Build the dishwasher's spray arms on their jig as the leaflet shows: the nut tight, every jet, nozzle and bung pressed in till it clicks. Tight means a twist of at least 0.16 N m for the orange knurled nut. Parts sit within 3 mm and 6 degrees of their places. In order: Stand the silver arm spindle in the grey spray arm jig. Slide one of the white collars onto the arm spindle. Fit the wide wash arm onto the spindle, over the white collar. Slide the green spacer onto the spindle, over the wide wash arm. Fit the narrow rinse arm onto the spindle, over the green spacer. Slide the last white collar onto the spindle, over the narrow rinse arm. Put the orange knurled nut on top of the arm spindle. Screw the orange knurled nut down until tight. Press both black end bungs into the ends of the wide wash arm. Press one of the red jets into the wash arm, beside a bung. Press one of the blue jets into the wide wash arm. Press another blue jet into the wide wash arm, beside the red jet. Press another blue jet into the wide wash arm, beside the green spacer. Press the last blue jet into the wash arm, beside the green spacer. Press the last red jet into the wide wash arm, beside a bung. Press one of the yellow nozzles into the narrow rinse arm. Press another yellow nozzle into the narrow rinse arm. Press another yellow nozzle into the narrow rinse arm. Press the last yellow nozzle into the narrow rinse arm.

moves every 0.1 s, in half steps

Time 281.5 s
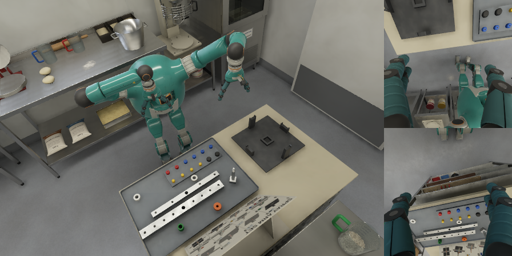C550 R430713462501600500593499538126t500425646i512574647m488574647e358670445 L529700470500600501408500462126t500575645i512426647m488426647e536669538

hold
R500494500e505506493 L499492502e505504496
R499478502498500499500e512512482 L498476503498500499500e511506491
R499460504e517504482 L498458503e511494491
R499448504498500499500e517490490 L499446504498500499500e504478491
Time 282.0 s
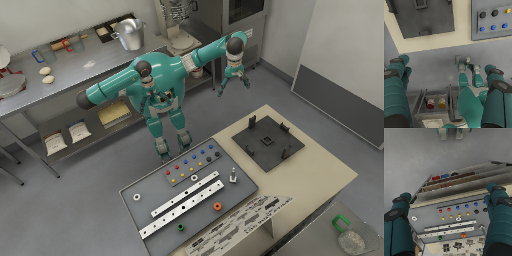C550 R430706463502600499593499538126t500425646i512574647m488574647e360671443 L529693471501600500408500461126t500575645i512426647m488426647e537669537

R498440503497500501500e517482497 L499438504e496466492
R499444502e512478503 L498444503498500499500e489458498
R500456500e506476509 L497456501e489460502
R500466500500500500500e503480509 L500466500e489464502
R500468500e502482511 L501468498e486464503
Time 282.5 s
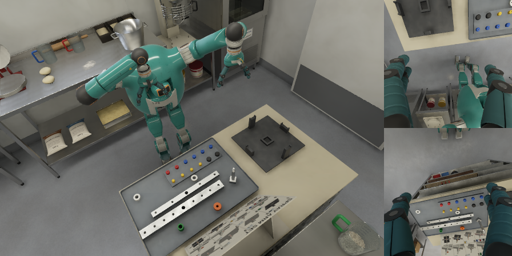C550 R430693464502600498593499538126t500425646i512574647m488574647e363665444 L528679471501600499408501461126t500575645i512426647m488426647e535658537

R501474498502500501500e505490511 L503476495502500501500e484468499
R502488494503500502500e505500511 L503492492503500502500e482474498
R504504491e503510507 L502510489503500502500e488486497
R503510495502500501500e504512501
hold
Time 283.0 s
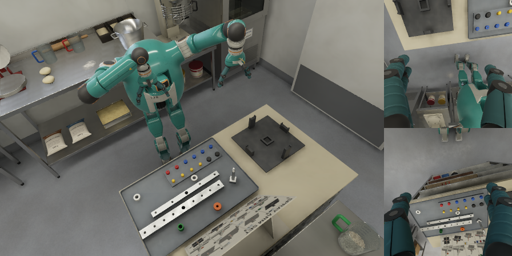C550 R430692462500600501593499538126t500425646i512574647m488574647e364665446 L529679470499600501408500461126t500575645i512426647m488426647e532653536

R500496500 L502496501
hold
E499504
E494522
E487547
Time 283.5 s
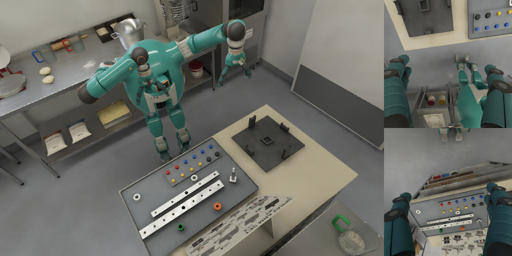C550 R430691462501600500593499538126t500425646i512574647m488574647e364665446 L529678470500600501408500461126t500575645i512426647m488426647e532653536

E483564
E484559
hold
hold
hold
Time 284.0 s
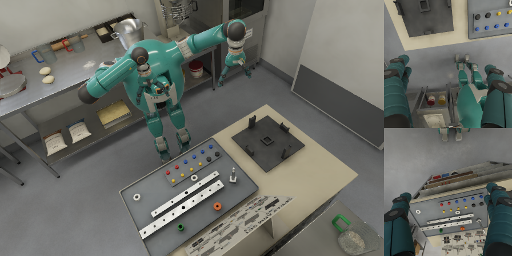C550 R430691462501600500593499538126t500425646i512574647m488574647e364665446 L529678470500600501408500461126t500575645i512426647m488426647e532653536

hold
hold
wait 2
L511510504t500493500i500507500m500507500e504498509
L525526509501500498500t500488500i500512500m500512500e509500524
L535556515t500489500i500511500m500511500e519506536
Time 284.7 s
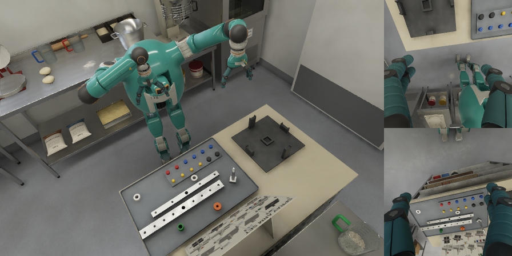C550 R430691462501600500593499538126t500425646i512574647m488574647e364665446 L533683471501600501408501461114t500566646i512435647m488435647e533653538

L541582517499500497500t500491500i500511500m500511500e526516543
L547596518t500493500i500511500m500511500
L546598517t500494500i500511500m500511500
L546596517499500497500t500494500i500511500m500511500
L545598519t500494500i500511500m500511500
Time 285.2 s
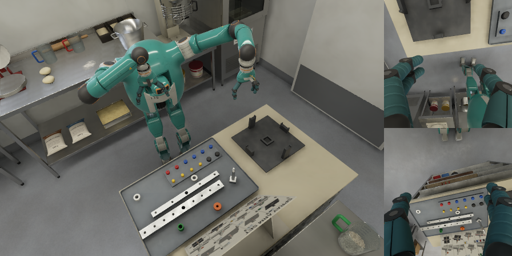C550 R430691462501600500593499538126t500425646i512574647m488574647e364665446 L545709476503600501408503461087t500556646i512451647m488451647e540661548

L543598518501498498500t500493500i500511500m500511500
L541594517t500492500i500511500m500511500
L532576512t500491500i500512500m500512500
L521556507499500497500t500491500i500512500m500512500
L510530503t500491500i500512500m500512500
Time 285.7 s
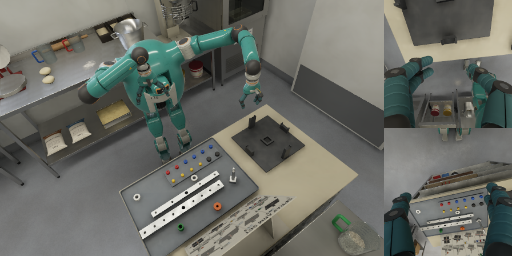C550 R430691462501600500593499538126t500425646i512574647m488574647e364665446 L553730479504600502408504461058t500544646i512468647m488468647e544669552

L503510502t500491500i500513500m500513500
Lt500489500i500506500m500506500
Lt500488500i500505500m500505500
Lt500487500
Lt500497499i500505499m500505499 B503498499
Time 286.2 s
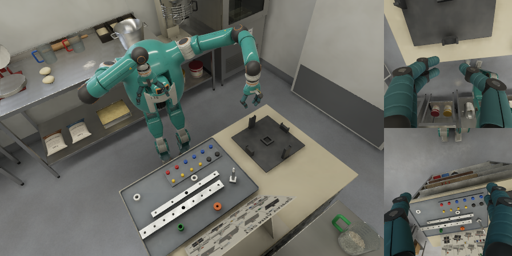C550 R430691462501600500593499538126t500425646i512574647m488574647e364665446 L554730479504600502408504461032t500527646i512478647m488478647e545669553

Lt500488496i500511497m500511497 B509493498
Lt500496499i500502499m500502499 B517487497
Lt500488497i500506498m500506498 B524482496
Lt500502501i500496501m500496501 B529477495
Lt500502501i500495501m500495501 B534473494
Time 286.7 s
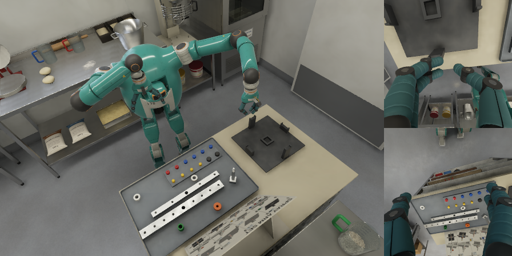C550 R425691448501600500593499536126t500425646i512574647m488574647e359665434 L549730463504600501408504462019t500519644i512483645m488483645e541669539

Lt500504502 B539470493
Li500497501m500497501 B543467492
B545465492
B546464492
B546464491
